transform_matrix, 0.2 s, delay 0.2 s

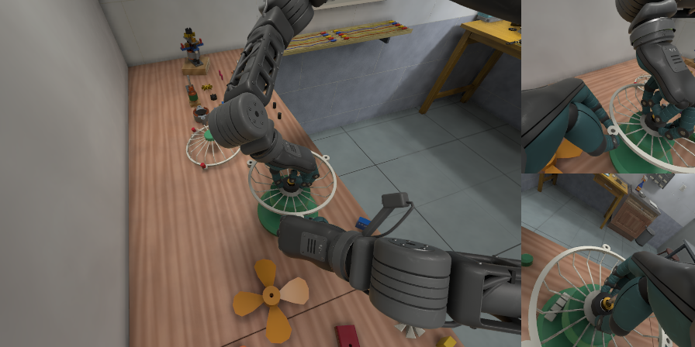R 393 0 128, 0 0 -100, -98 19 0, 32, tips 15 22 124, 24 70 126, 6 70 125, -10 42 56. L 425 103 146, -29 -57 -77, -89 45 0, 4, tips 16 -32 124, 16 -59 126, 7 -44 63, -10 -43 56. Base. Camera 568 296 560, -21 -61 -76, -94 34 -1
right matrix: -0.193 -0.981 -0.002 0.393 -0.981 0.193 0.001 0.000 -0.001 0.002 -1.000 0.128; gripper: 0.032; thumb: 0.015 0.022 0.124; index: 0.024 0.070 0.126; middle: 0.006 0.070 0.125; ring: -0.010 0.042 0.056
left matrix: -0.348 -0.891 -0.291 0.425 -0.683 0.454 -0.572 0.103 0.642 0.000 -0.767 0.146; gripper: 0.004; thumb: 0.016 -0.032 0.124; index: 0.016 -0.059 0.126; middle: 0.007 -0.044 0.063; ring: -0.010 -0.043 0.056
base: 0.000 0.000 0.000

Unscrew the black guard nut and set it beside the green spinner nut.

right matrix: 0.347 -0.938 0.001 0.393 -0.938 -0.347 -0.004 0.000 0.004 0.000 -1.000 0.128; gripper: 0.018; thumb: 0.016 0.038 0.121; index: 0.023 0.061 0.124; middle: 0.006 0.062 0.123; ring: -0.010 0.043 0.056
left matrix: -0.347 -0.891 -0.292 0.425 -0.683 0.454 -0.573 0.103 0.643 0.001 -0.766 0.146; gripper: 0.000; thumb: 0.017 -0.040 0.121; index: 0.017 -0.051 0.123
